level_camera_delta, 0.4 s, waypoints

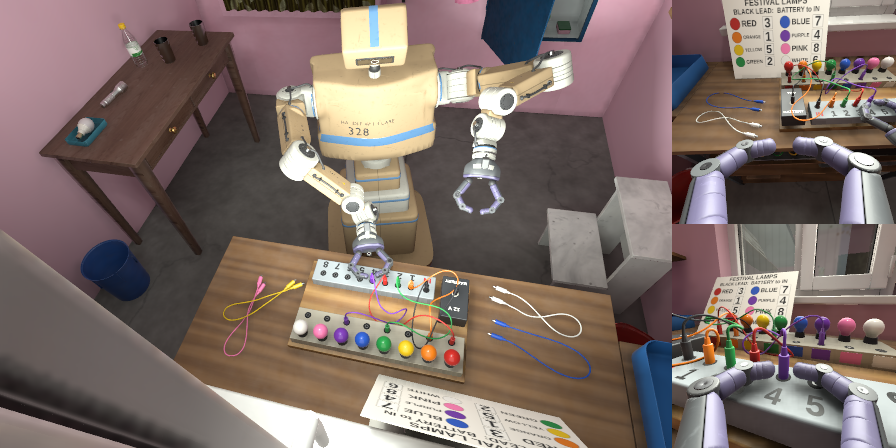R 1 983 544, 5 -2 -100, -100 3 -5, 18, tips 0 -17 130, 0 17 131. L 286 862 653, -20 55 -81, -97 0 24, 16, tips 0 17 130, 0 -16 130. Base. Camera 1048, -8 80 60, 99 10 0

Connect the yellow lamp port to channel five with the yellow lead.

R497478550536480506499t500500500i500501500 L500500500t500500500i500500500 B500500500
